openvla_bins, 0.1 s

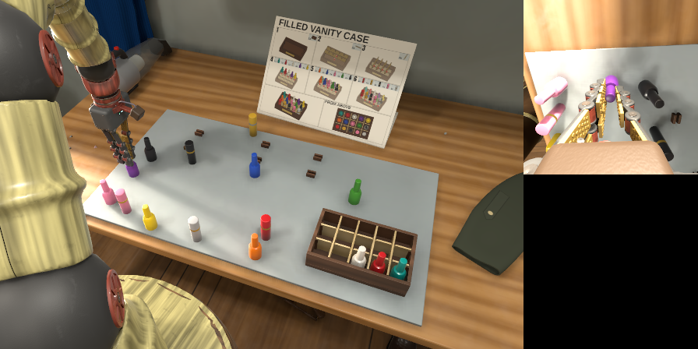R -359 -51 1082, 1 69 72, 36 -67 64, 14. Base. Camera 820, -1 -69 -72

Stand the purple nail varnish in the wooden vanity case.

128 122 122 128 128 128 1 128 128 128
